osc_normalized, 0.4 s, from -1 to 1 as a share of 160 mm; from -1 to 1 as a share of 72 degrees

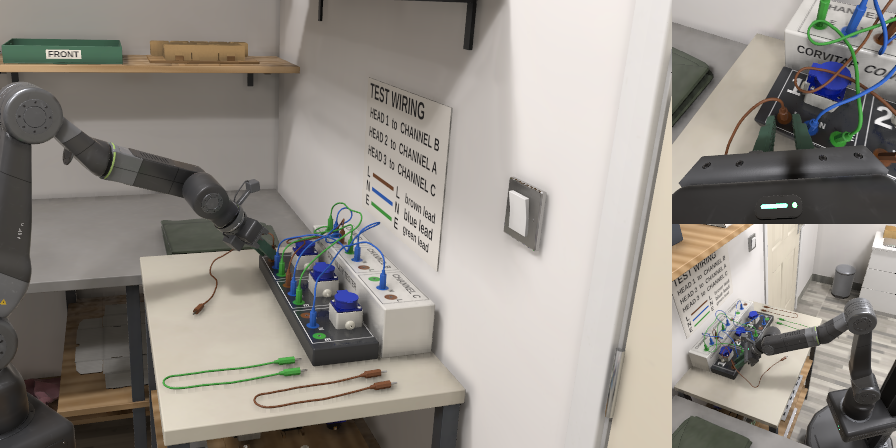R 626 -202 61, 70 -10 -71, -11 -99 3, 24. Base. Camera -481 -1269 636, 75 59 -31, 63 -78 4

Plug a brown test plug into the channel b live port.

[-0.354, 0.039, 0.327, -0.070, 0.102, 0.074, 0.54, 0.000, 0.000, 0.000]
